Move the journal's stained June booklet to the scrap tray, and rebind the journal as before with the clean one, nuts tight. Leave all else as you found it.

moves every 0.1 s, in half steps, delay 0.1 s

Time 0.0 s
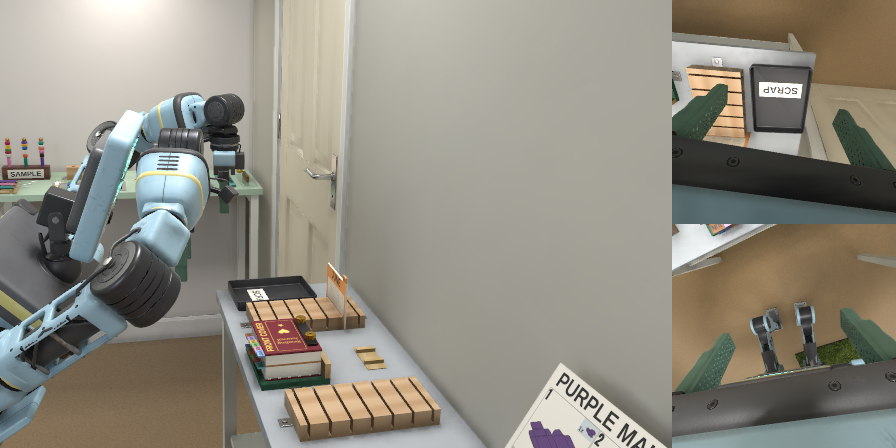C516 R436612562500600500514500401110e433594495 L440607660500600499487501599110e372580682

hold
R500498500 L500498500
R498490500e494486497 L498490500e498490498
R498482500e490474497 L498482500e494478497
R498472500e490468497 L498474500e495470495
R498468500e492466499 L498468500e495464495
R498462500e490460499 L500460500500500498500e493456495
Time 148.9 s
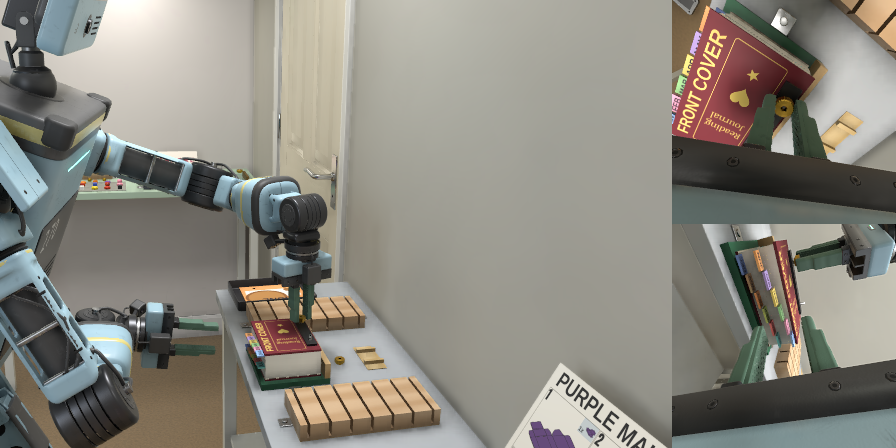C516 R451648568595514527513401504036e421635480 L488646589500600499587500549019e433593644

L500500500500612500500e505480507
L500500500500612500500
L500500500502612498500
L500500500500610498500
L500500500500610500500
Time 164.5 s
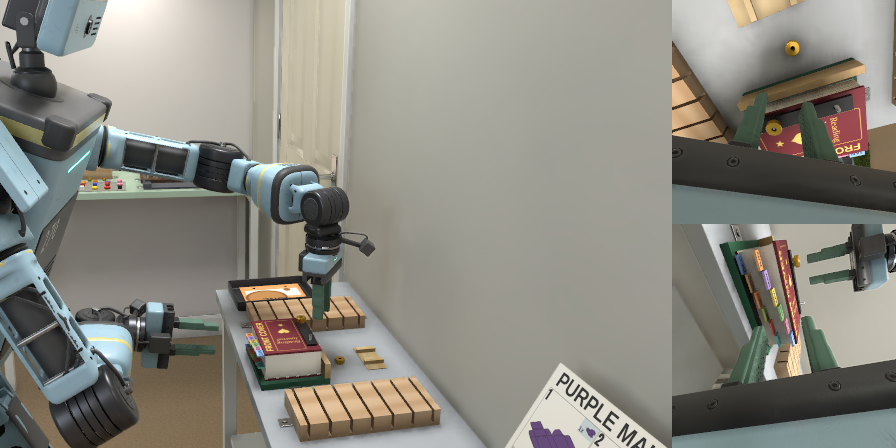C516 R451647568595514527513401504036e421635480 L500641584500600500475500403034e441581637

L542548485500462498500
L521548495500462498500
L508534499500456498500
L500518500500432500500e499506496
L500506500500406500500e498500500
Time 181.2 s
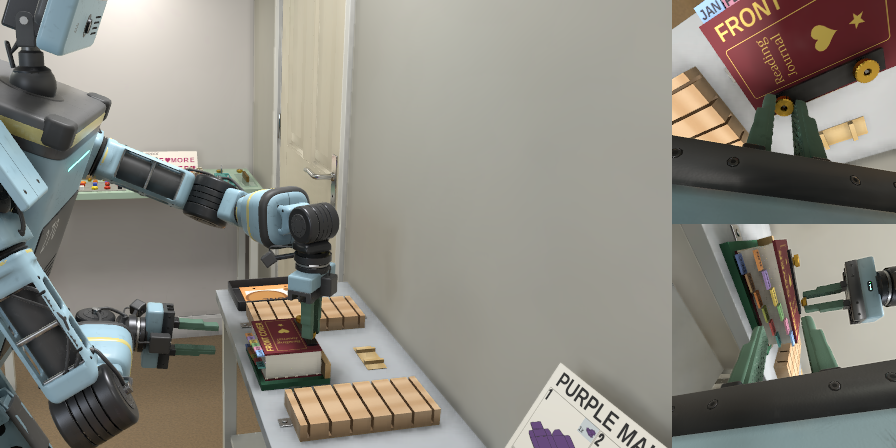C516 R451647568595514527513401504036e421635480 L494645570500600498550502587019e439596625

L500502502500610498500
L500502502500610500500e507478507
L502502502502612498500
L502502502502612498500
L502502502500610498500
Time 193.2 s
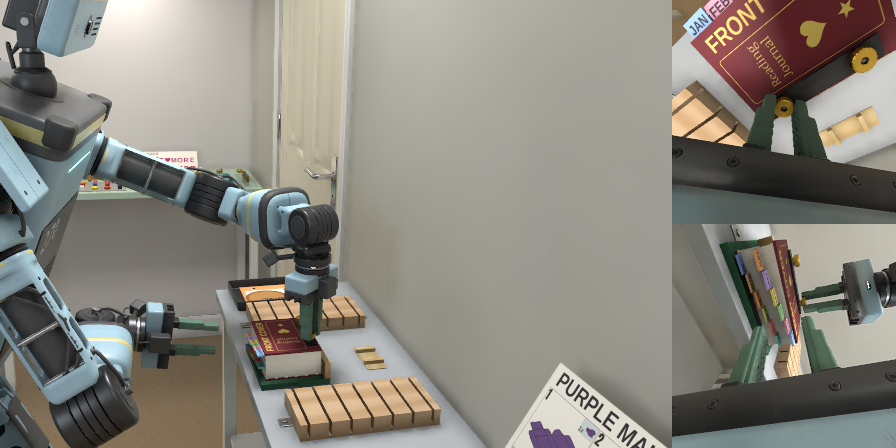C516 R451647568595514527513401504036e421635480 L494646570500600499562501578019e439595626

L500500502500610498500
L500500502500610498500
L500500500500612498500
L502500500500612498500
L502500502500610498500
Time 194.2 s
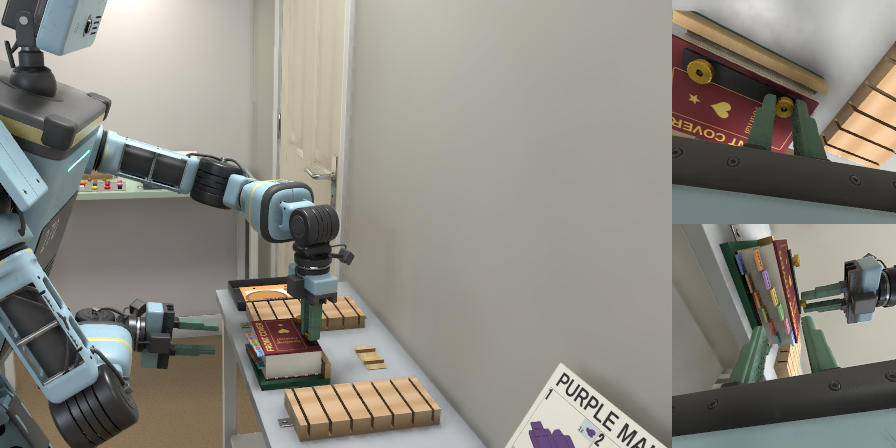C516 R451647568595514527513401504036e421635480 L494646570500600499538499408019e441587628

L500500500500610498500
L500500500500612498500e503484504
L500500500500604500511
L500500500500558500500
L500500500500502500500
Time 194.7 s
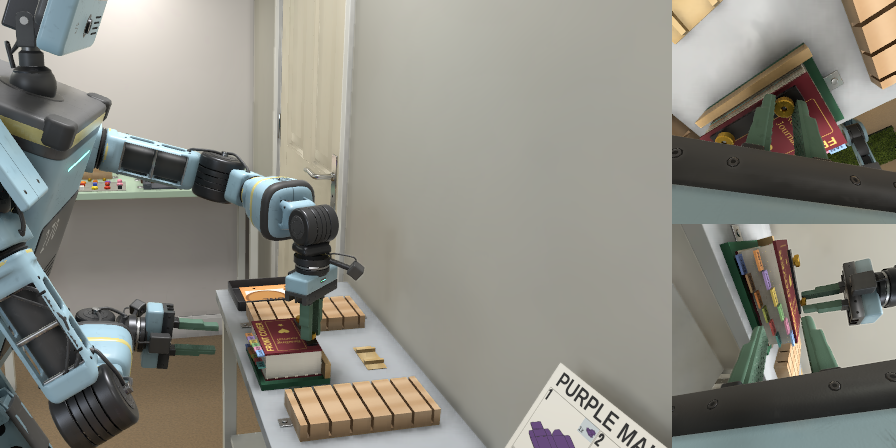C516 R451647568595514527513401504036e421635480 L494646570500600499442499419027e442584628

L500500500500450500500
L500500500500414500500
L500502500500398502500
L502500500500396500500e498506500
L500500500500396500500
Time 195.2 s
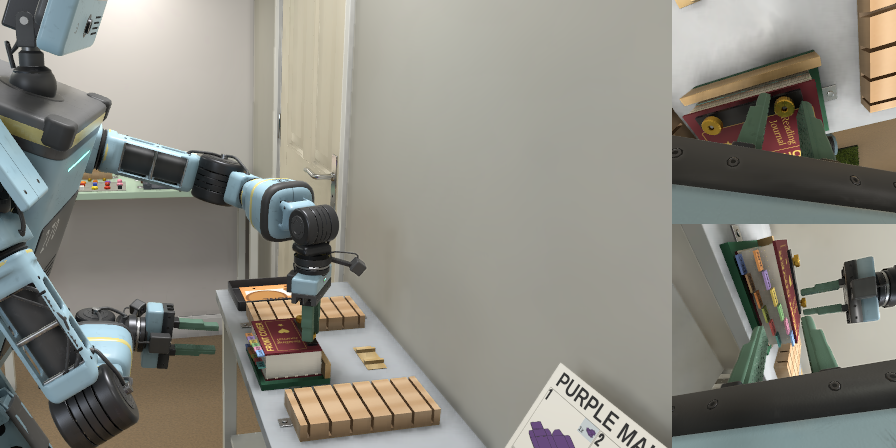C516 R451647568595514527513401504036e421635480 L494646570500600499485499401030e442586628

L500500500500394500500
L500502500500394502500
L500500500500396502500e498508498
L500500500500396500500
L500500500500396500500
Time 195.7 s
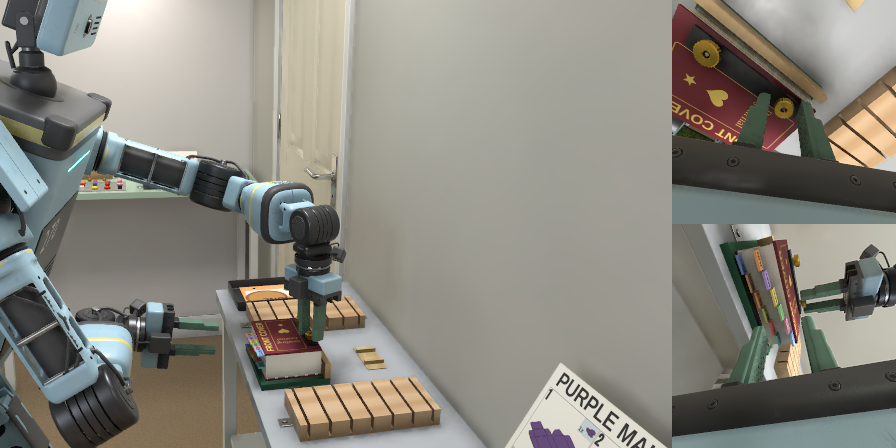C516 R451647568595514527513401504036e421635480 L494646570500600499574499433030e441588627

L500500500500396502500
L500500500500396502500
L498500500500396500500e496510498
L500500500500396500500
L500500500500396502500
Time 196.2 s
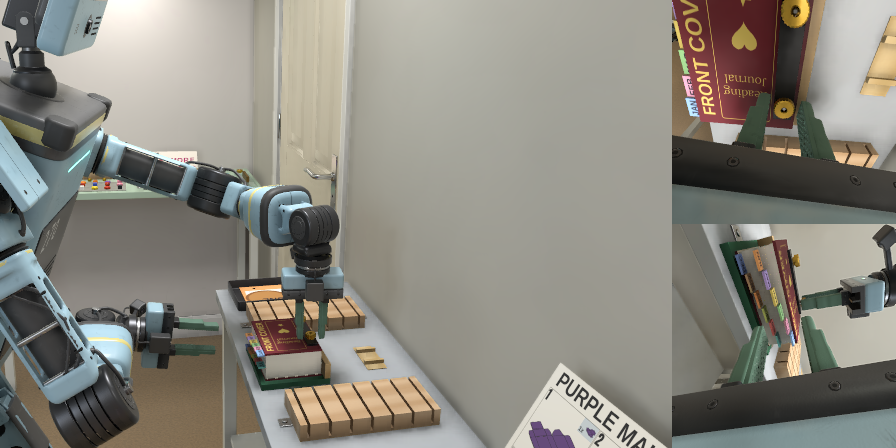C516 R451647568595514527513401504036e421635480 L494646570500600499597500523030e440592627

L500502500500396502500
L500500500500394500500
L500500500500394500500e497512496
L500500500500396500500
L500500498500396502500
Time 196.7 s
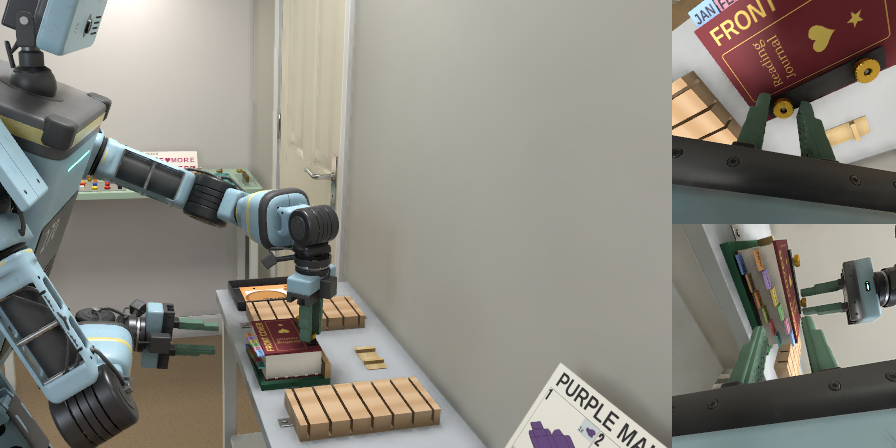C516 R451648568595514527513401504036e421635480 L494646570500600499534501594030e438596625

L500502500500396502500
L500500500500396500500
L500500500500396500500e495514493
L500500498500396500500
L500500500500396500500
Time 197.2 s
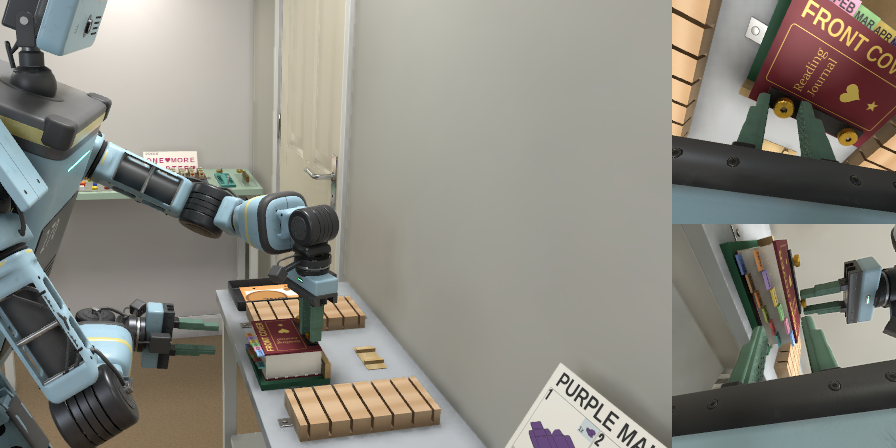C516 R451647568595514527513401504036e421635480 L494646570500600499441501581030e437601623

L500500500500402502500
L500500500500438500500
L500500500500478500500
hold
hold
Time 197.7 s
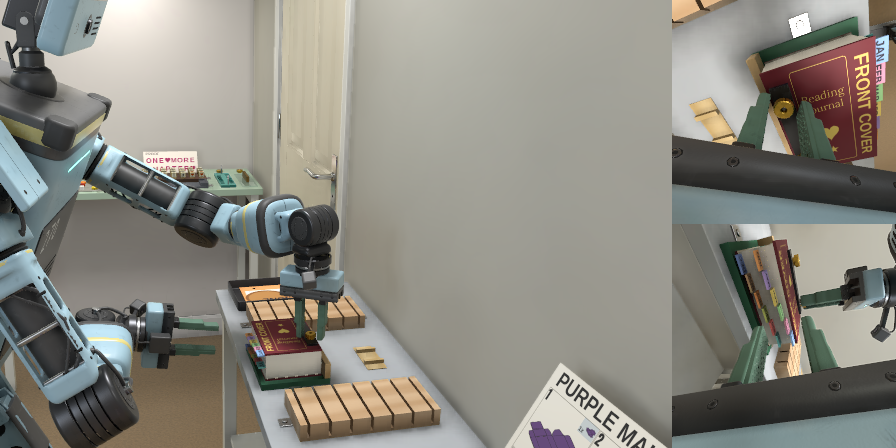C516 R451647568595514527513401504036e421635480 L494646570500600499404500527030e435605620

L500500500500512500470
L500500500500530500500
L500500500500560498500
L500500500500588498500e508480515
L500500500500600500500
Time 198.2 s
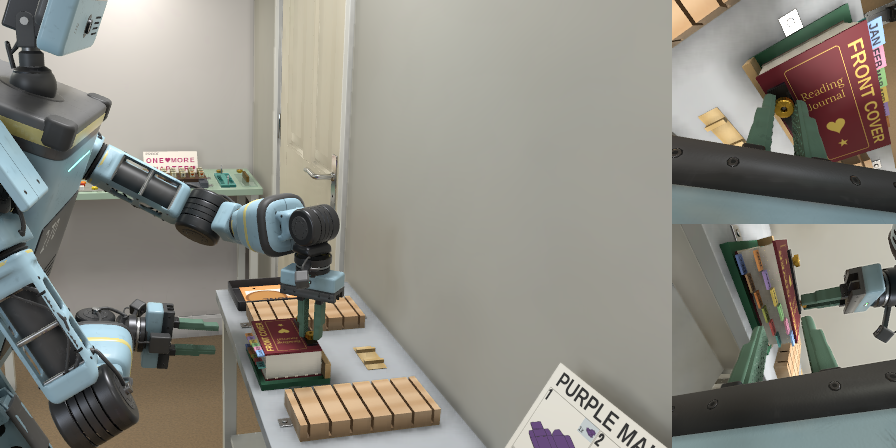C516 R451647568595514527513401504036e421635480 L494646570500600499413501549019e436604621

L500500500500602500500
L500500500500602498500
L500500500500602498500
L500500500500602500500e509478511
L500500500500602500500
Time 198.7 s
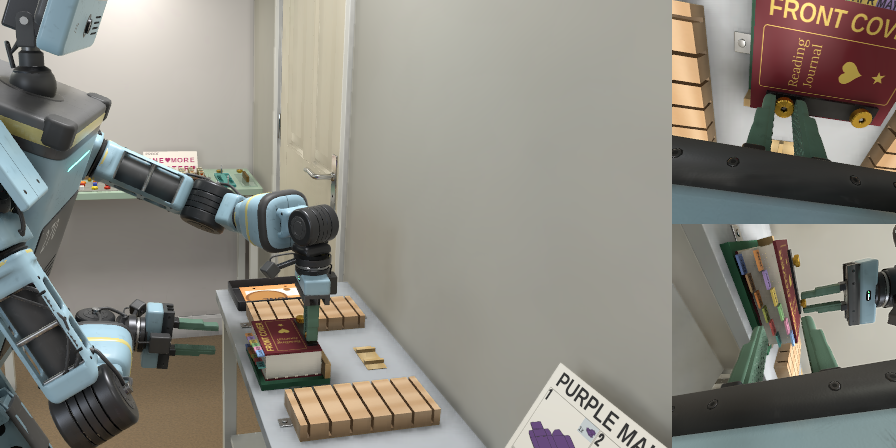C516 R451648568595514527513401504036e421635480 L494646570500600499489501599019e438599624

L500500500500604500500
L500500500500604498500
L500500500500602498500
L500500500500602500500
L500500500500602500500
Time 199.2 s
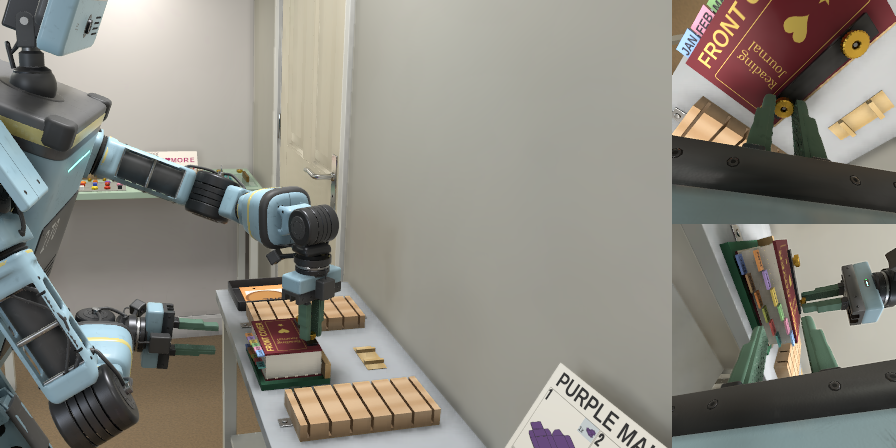C516 R451647568595514527513401504036e421635480 L494646570500600499576501565019e439594626

L500500500500602498500e505480507
L500500500500604498500
L500500502500604498500
L500500502500602498500
L502500502500602498500
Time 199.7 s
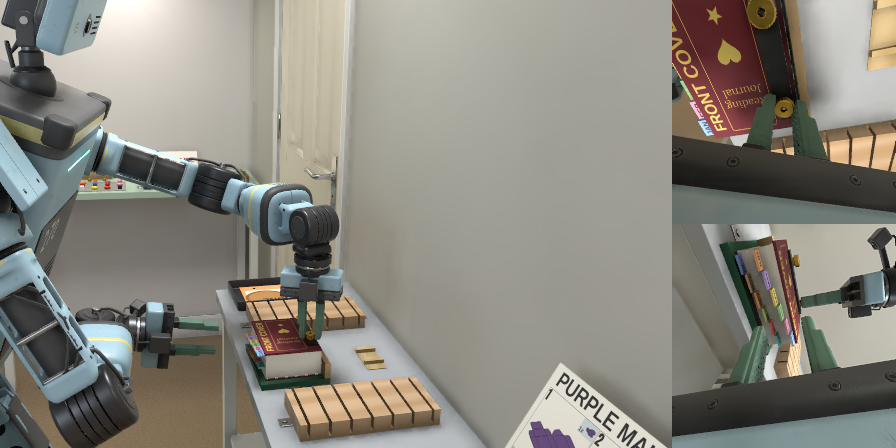C516 R451647568595514527513401504036e421635480 L493646570500600499597500475019e441590627

L502500500500602500500
L500500500500600498500
L500500500500588498500e505484505
L500500500500572500500
L500500500500554500500
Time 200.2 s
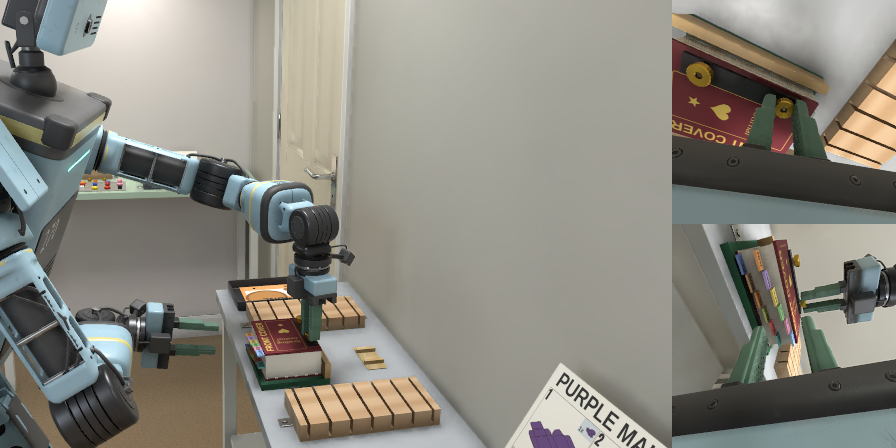C516 R451648568595514527513401504036e421635480 L494646570500600499540499408019e441587628

L498500500500540500500
L500500500500528500500
L500500502500518500500
hold
hold
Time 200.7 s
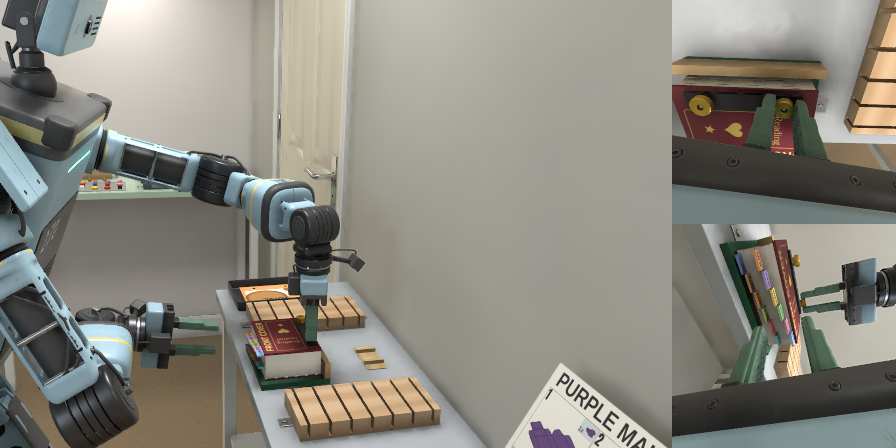C516 R451647568595514527513401504036e421635480 L494646570500600499507499400019e442586628

L500500502500540498500
L500500502500574498500
L500498502500568500500
L502498502500546500500
L502500502502528500500
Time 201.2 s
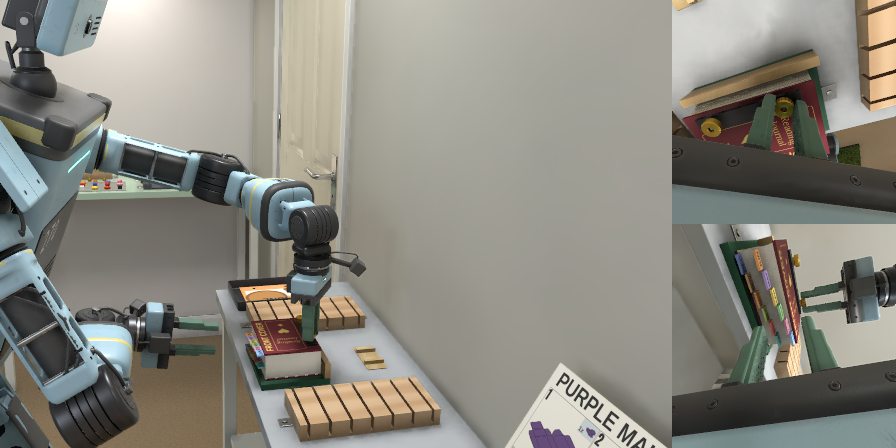C516 R451647568595514527513401504036e421635480 L493646570500600498469498405019e442585628

L500500502502518500500
hold
hold
L502500502500500500512
hold
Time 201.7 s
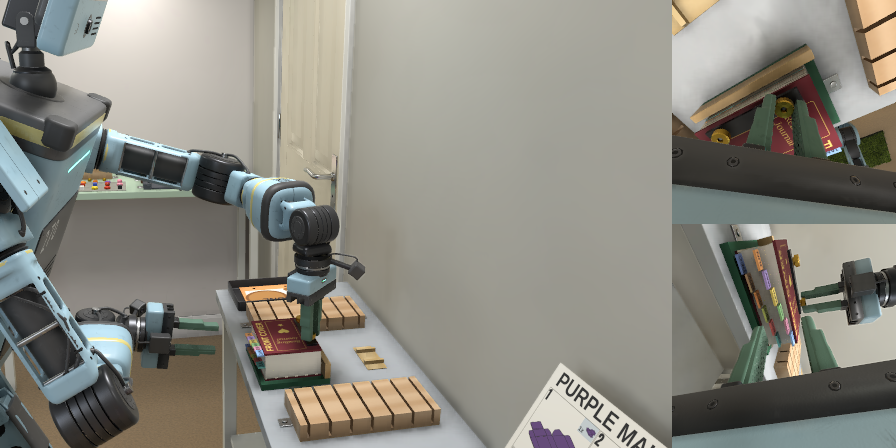C516 R451647568595514527513401504036e421635480 L493646569500600499455499411019e442585628

L500498500
hold
L500498498500500500519
L500486498
L498470502500500498500
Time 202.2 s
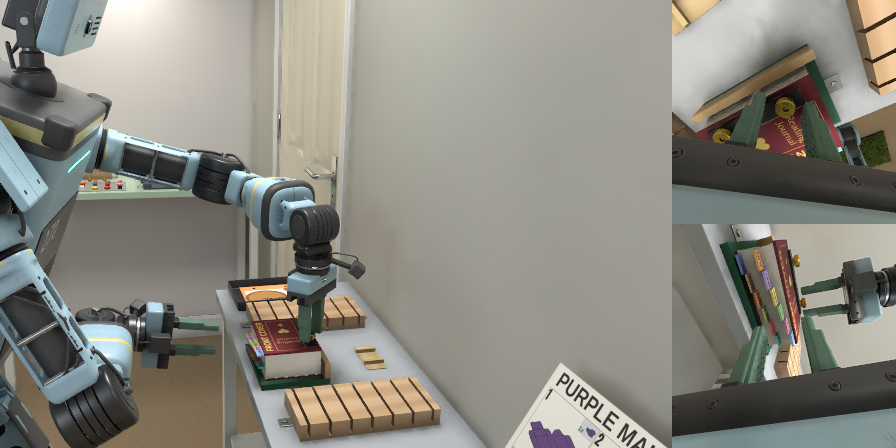C516 R451647568595514527513401504036e421635480 L494646570500600499455499411045e442585628

L490450513500500496500
L480438528501500492500e494464550
L468442550503500488500
L455456567506500485500
L451466572504500482500
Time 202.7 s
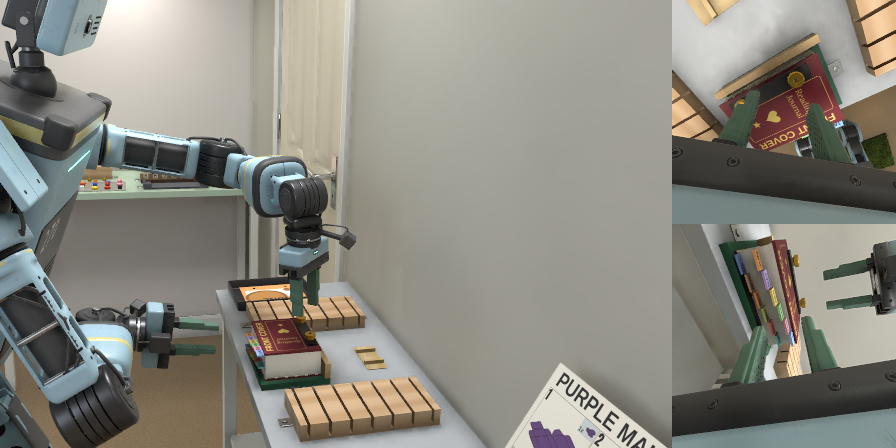C516 R451647568595514527513401504036e421635480 L490633576506600500455503411050e440578639

L453466567504500482500
L464476550504500486500
L478486532503500492500
L490494515
hold
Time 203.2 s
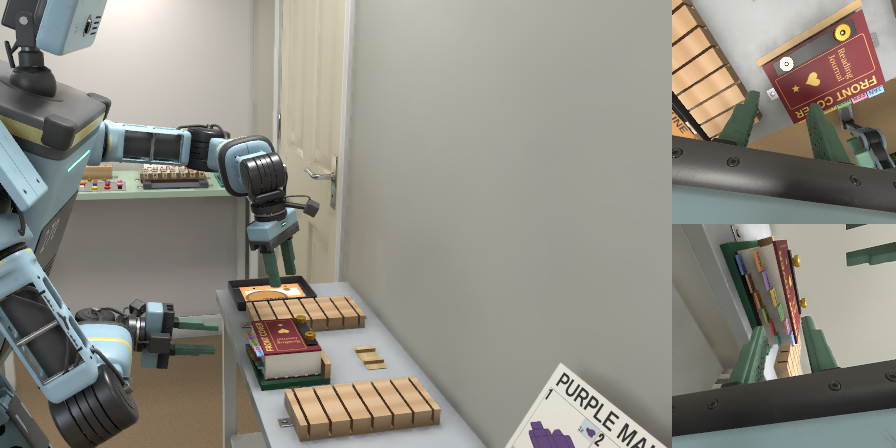C516 R451647568595514527513401504036e421635480 L479626591520598504456513411050e431575657

hold
hold
hold
hold
hold
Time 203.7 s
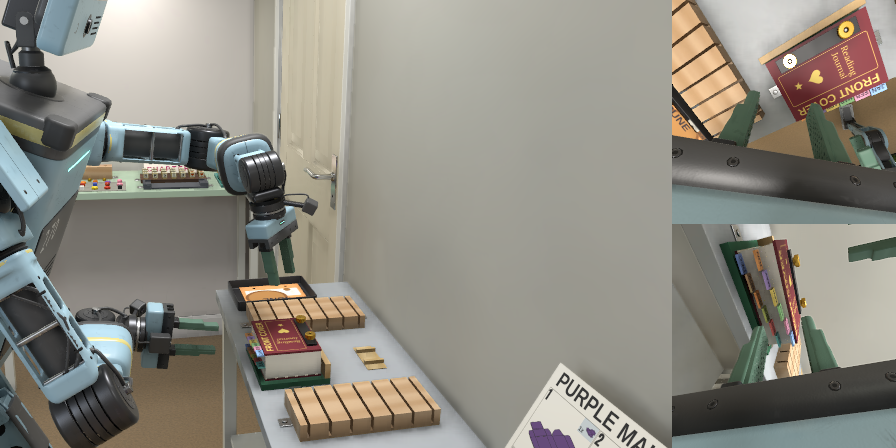C516 R451647568595514527513401504036e421635480 L479625592520598504456513411050e431574658

hold
hold
hold
hold
hold
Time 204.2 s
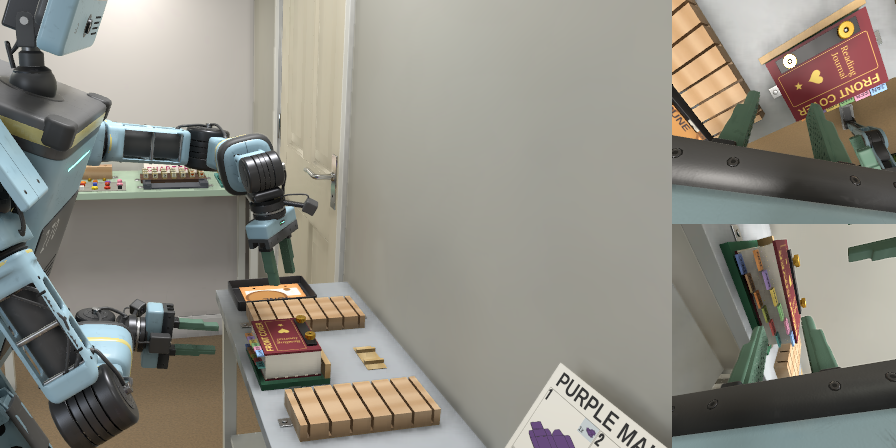C516 R451647568595514527513401504036e421635480 L479625592520598504456513411050e431574658

done
